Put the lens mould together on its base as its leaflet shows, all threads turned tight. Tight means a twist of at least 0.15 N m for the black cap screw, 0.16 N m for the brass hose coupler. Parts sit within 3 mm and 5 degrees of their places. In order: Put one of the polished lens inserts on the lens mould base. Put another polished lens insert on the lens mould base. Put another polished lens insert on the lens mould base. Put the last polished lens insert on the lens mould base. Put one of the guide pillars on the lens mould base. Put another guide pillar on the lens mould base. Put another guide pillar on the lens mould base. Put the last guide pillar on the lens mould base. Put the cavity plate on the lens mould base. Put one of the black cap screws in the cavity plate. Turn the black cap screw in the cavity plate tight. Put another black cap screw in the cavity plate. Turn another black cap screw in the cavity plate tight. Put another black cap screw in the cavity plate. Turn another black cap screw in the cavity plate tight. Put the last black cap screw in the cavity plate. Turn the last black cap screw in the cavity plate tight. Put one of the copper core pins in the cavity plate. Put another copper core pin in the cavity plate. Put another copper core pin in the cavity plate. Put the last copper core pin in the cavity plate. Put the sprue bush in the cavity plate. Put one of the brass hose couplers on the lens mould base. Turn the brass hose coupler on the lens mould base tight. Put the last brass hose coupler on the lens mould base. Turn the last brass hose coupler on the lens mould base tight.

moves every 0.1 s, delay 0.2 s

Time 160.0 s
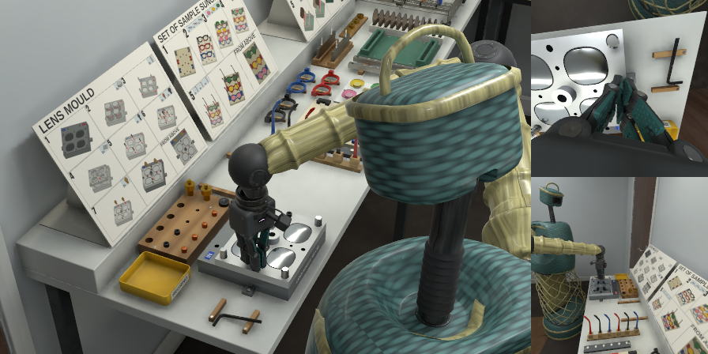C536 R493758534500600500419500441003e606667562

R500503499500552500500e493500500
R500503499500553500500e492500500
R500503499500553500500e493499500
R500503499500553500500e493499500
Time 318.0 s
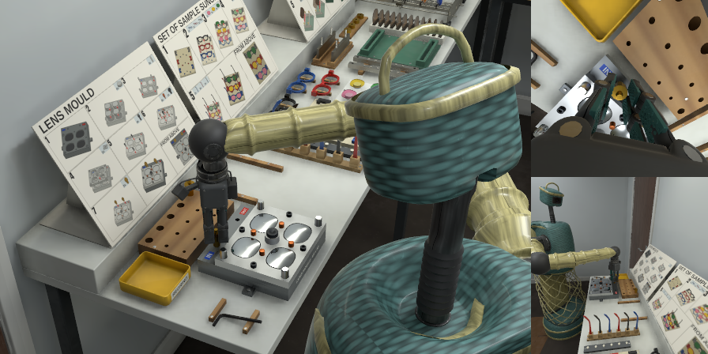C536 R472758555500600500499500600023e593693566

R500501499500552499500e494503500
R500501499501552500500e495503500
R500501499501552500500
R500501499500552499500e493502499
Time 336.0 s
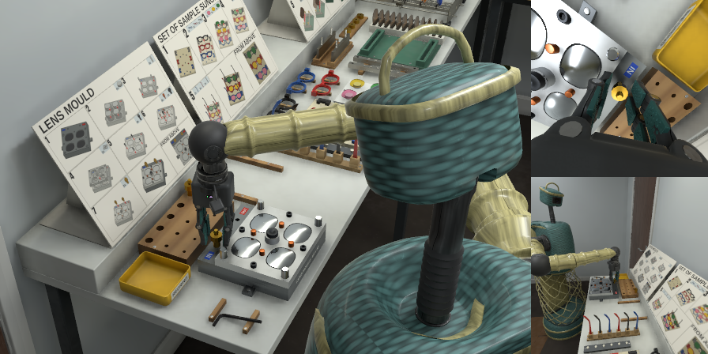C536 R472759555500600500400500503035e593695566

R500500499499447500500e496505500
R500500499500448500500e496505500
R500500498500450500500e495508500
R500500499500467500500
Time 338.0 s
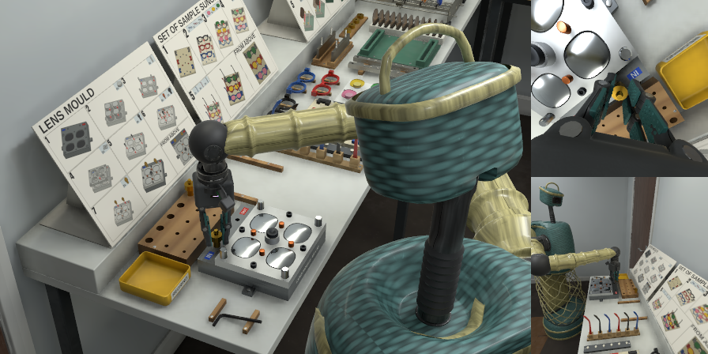C536 R472759555500600500400500493023e593695566

R500501499500553500500e494506500
R500501499500553500500e495506500
R500501499500552499500e495503500
R500501499500552499500e493504499
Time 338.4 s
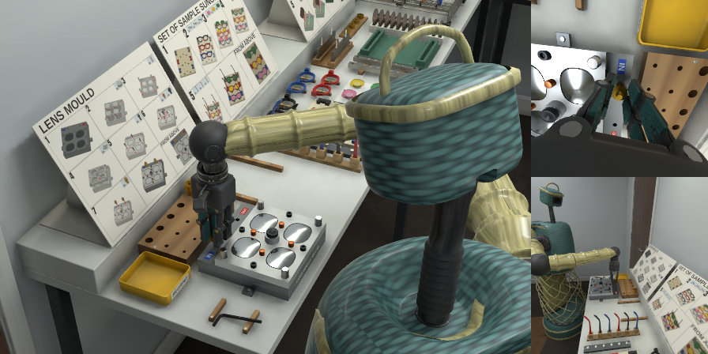C536 R472759555500600500425500566023e593695566

R500501499500553499500e494503500
R500501499500553500500e494504500
R500501499501553500500e494502500
R500501499501553499500e494504500
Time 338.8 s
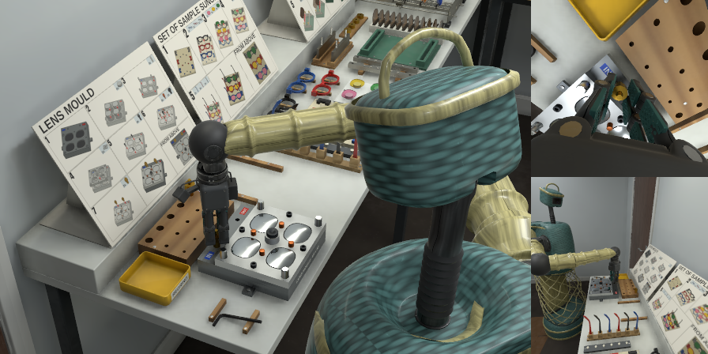C536 R472759555500600500493500600023e593694566

R500501499500552500500
R500501499500552500500e495503500
R500501499500553499500
R500501499500553500500e494503499
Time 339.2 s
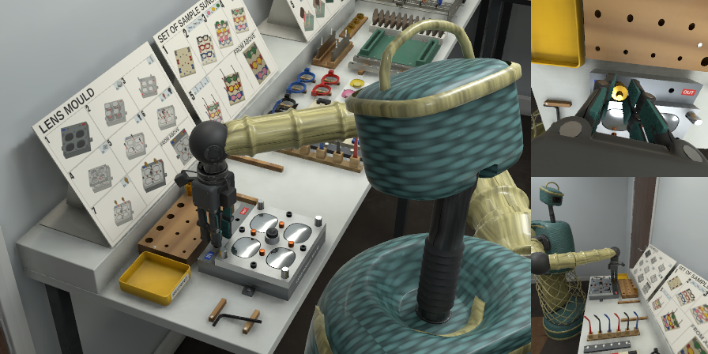C536 R472759555500600500566500575023e593693566

R500501499501552500500e495506500
R500501499501552499500
R500501499500553500500e494502500
R500501499500553500500e495506500
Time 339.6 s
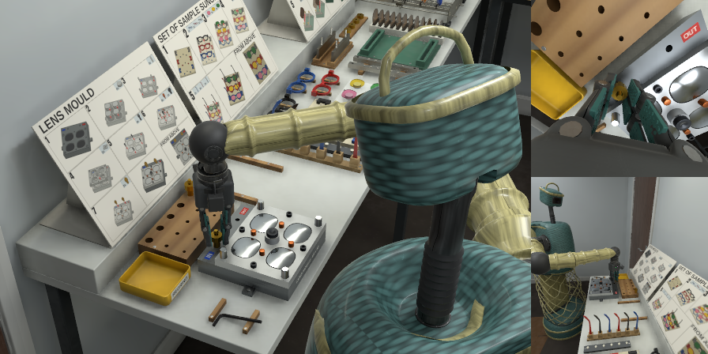C536 R472759555500600500600500507023e593693566

R500501499500550500500
R500501499500533500500e495504500
hold
R500501499500502500500
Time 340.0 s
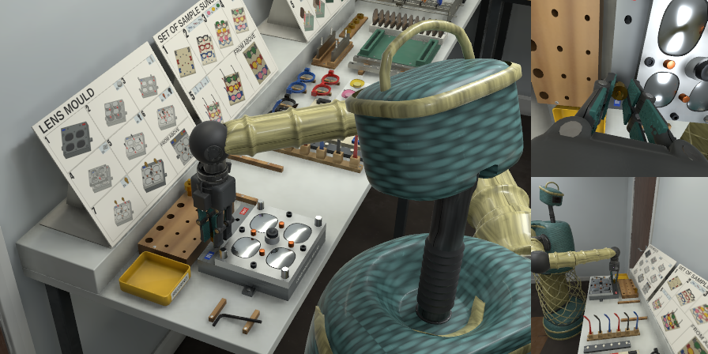C536 R472759555500600500578500438023e593691566

hold
R500501499500500500512
hold
hold
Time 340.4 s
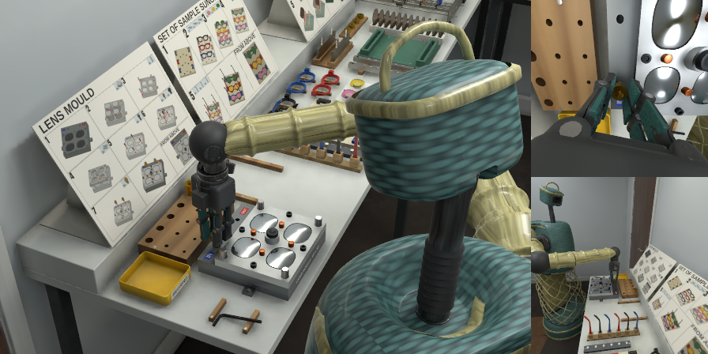C536 R472759555500600500575500434023e593692566

hold
R500500498500497500500
R500500499500480500500
R500500499500460500500e495507500
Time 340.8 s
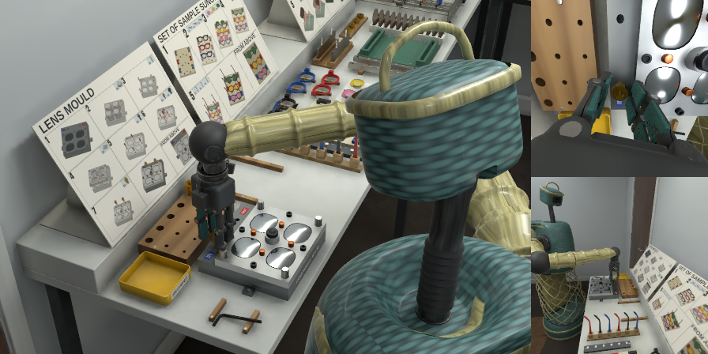C536 R472759555500600500575500434035e593692566

R501500499500450500500e494509500
R501501499500448500500e494508500
R500500499500448500500e494506500
R500500499500448500500e494507500
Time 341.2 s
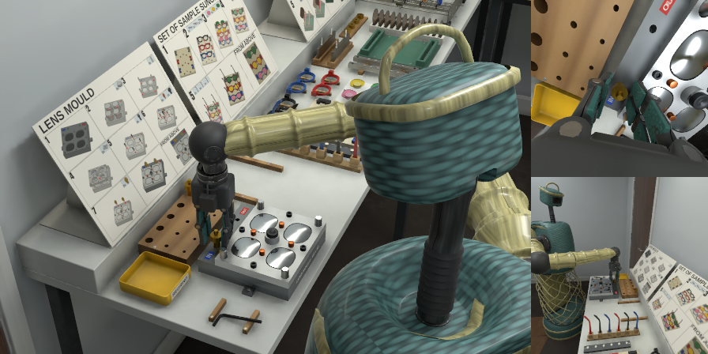C536 R472759555500600500599500487035e593692566

R500500499500447500500e494507500
R500500499500447500500e494507500
R500500498500448500500e494506500
R500500498500448500500e494506500
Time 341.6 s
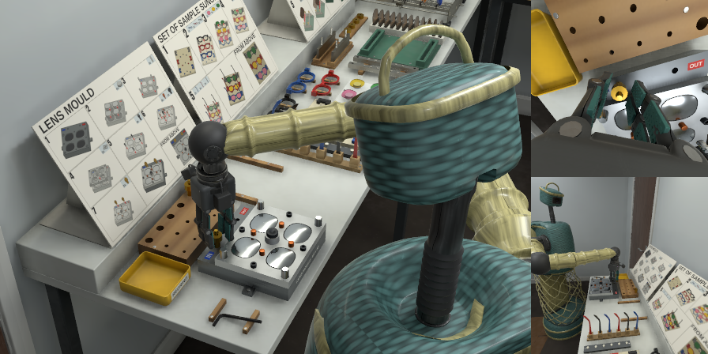C536 R472759556500600500579500561035e593693566

R500500499500448500500e494507500
R500501499500448500500
R500501499500447500500e495506500
R500500499500447500500e495508500
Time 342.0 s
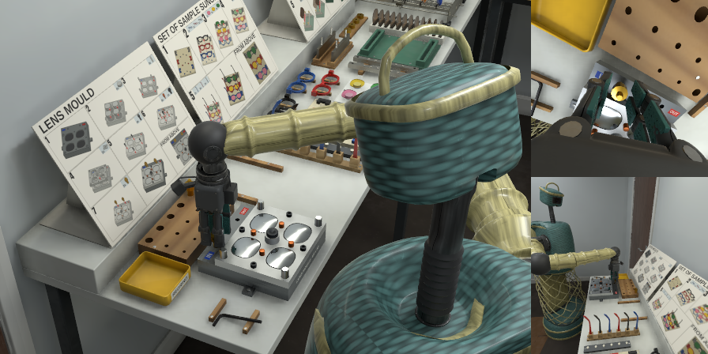C536 R472759555500600500513500599035e593694566

R501500499499448500500e495507500
R501500499499448500500e495505500
R500500499500448500500e494506500
R500501498500447500500e494507500
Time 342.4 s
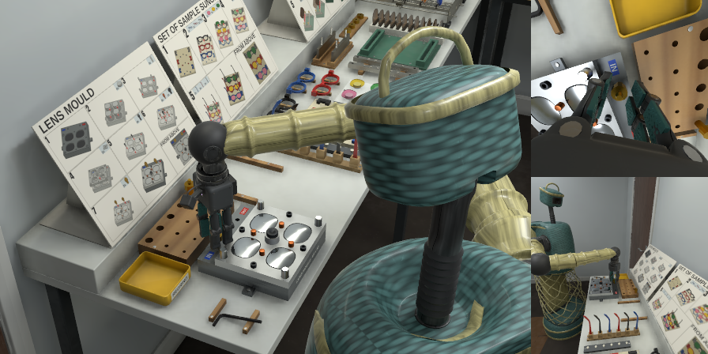C536 R472759556500600500439501579035e593694566

R500500499500447500500e495506500
R501500499500448501500e496506500
R501500499500448501500e496507500
R500500499500448500500e495507500
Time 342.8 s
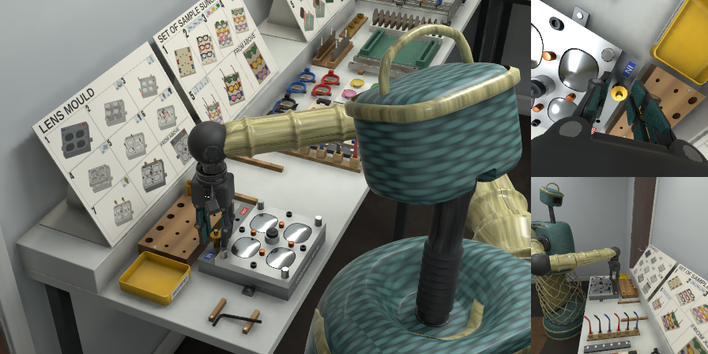C536 R472759555501600500401501513035e593695566

R500500499500447500500e495506500
R500500499500447500500e495506500
R500500499500448500500e495506500
R500501499500450500500
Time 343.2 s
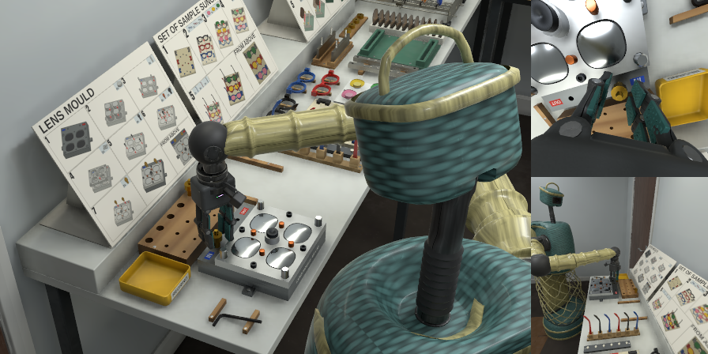C536 R472759555500600500421500439035e593696566

R500501499500467500500e496506500
hold
R501501499500498500500
R500500499500500500465
